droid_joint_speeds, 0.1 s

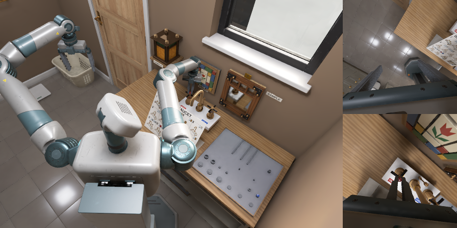R joints 95 -16 115 58 73 73 153, 770 -329 189, 0 0 -100, -20 -98 0, 13. L joints 129 45 -112 89 -63 98 -139, 606 323 514, 0 0 -100, 0 -100 0, 128. Torso joints 823. Base. Camera -328 -185 1279, 63 -1 -78, 2 -100 2

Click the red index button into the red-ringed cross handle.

[-0.01, 0.01, 0.00, -0.02, 0.00, 0.01, 0.01, 1.00, -0.01, -0.01, 0.00, -0.01, 0.00, 0.00, -0.01, 0.00, 0.000, 0.000, 0.000, 0.00]
